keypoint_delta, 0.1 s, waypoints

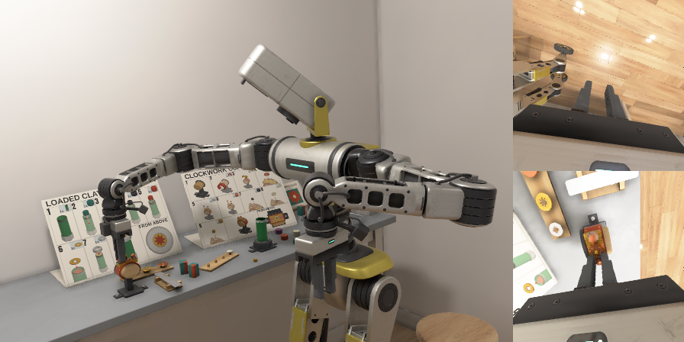R -447 524 1452, -1 100 0, 60 0 -80, 12. L 103 452 972, 0 100 0, -73 0 -68, 25. Base. Camera 645, -2 20 98, 100 8 0

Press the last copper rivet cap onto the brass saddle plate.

R500501499495499510506499495 L501500500499499500500500499 B500500500
